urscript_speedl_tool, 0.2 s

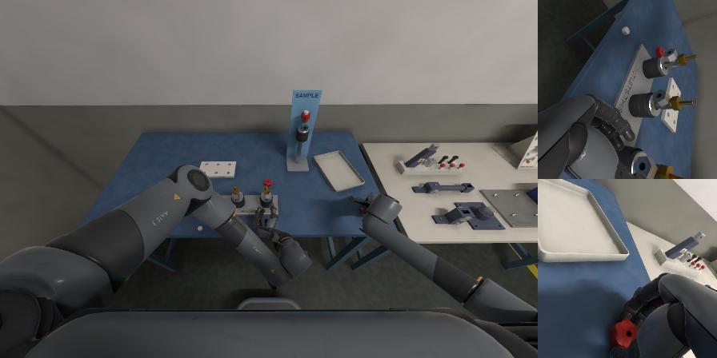R 405 679 361, 0 100 0, 61 0 79, 29, tips 17 25 123, 26 71 124, 6 71 124, -13 40 64. L -10 604 328, 0 1 100, 73 -69 0, 39, tips 17 -19 123, 26 -75 125, 6 -75 124, -13 -40 67. Base. Head 0 52. Camera 696, 0 79 62, 100 0 0

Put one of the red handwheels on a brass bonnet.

speedl(in_tool([-0.002, 0.002, -0.010, 0.00, 0.00, 0.00]), a=5) # right
rq_move(219) # right
set_thumb([0.000, 0.000, 0.000]) # right
set_index([0.000, 0.000, 0.000]) # right
set_middle([0.000, -0.005, 0.005]) # right
set_ring([0.000, 0.000, -0.005]) # right
speedl(in_tool([0.000, 0.000, 0.000, 0.00, 0.00, 0.00]), a=5) # left
rq_move(150) # left
set_thumb([0.000, 0.000, 0.000]) # left
set_index([0.000, 0.000, 0.000]) # left
set_middle([0.000, 0.000, 0.000]) # left
set_ring([0.000, 0.000, 0.000]) # left
set_base([0.000, 0.000, 0.00])
set_head([0.00, 0.00])
